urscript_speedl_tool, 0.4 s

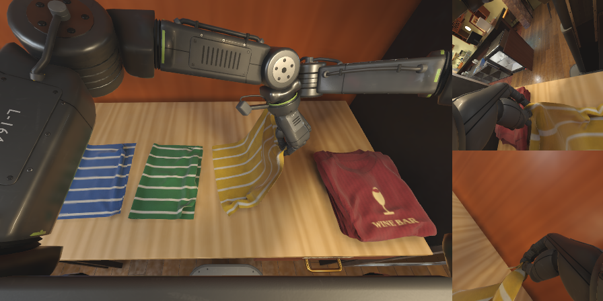R 140 380 507, -1 94 34, -24 -33 91, 0, tips 11 40 101, 18 46 105, 8 49 106, -10 41 102, -23 43 92. L 139 381 278, -1 98 21, -66 -16 73, 0, tips 13 -45 100, 18 -48 106, 4 -33 102, -11 -38 102, -23 -39 91. Base. Head 0 54. Camera 1479, 0 82 58, 100 0 0

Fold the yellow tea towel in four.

speedl(in_tool([-0.063, -0.032, 0.047, 0.00, 0.00, 0.05]), a=5) # right
rq_move(255) # right
set_thumb([0.000, 0.000, 0.000]) # right
set_index([0.000, 0.000, 0.000]) # right
set_middle([0.000, 0.000, 0.000]) # right
set_ring([0.000, 0.000, 0.000]) # right
set_little([0.000, 0.000, 0.000]) # right
speedl(in_tool([-0.046, -0.053, 0.049, 0.02, 0.01, -0.02]), a=5) # left
rq_move(255) # left
set_thumb([0.000, 0.000, 0.000]) # left
set_index([0.000, 0.000, 0.000]) # left
set_middle([0.000, 0.000, 0.000]) # left
set_ring([0.000, 0.000, 0.000]) # left
set_little([0.000, 0.000, 0.000]) # left
set_base([0.000, 0.000, 0.000])
set_head([0.00, 0.00])
